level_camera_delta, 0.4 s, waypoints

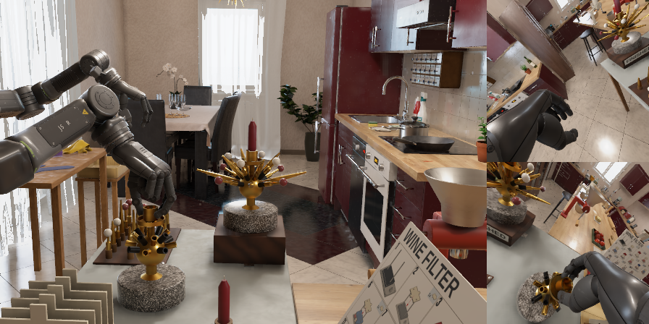R -175 295 956, -2 100 0, 99 2 -15, 22, tips 16 27 124, 24 63 125, 6 63 125, -10 42 56, -22 41 51. L -332 207 1576, 9 100 1, -99 9 -9, 26, tips 15 -26 125, 21 -67 125, 4 -67 125, -12 -67 122, -28 -70 109. Base. Camera 1391, 0 20 98, 100 -2 0

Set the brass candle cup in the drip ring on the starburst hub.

R500500499500500500505t500497500i500503500m500503500r500500500l501500500 L500500500500500500499t500500500i500500499m499500500r500500500l500500500 B500500500
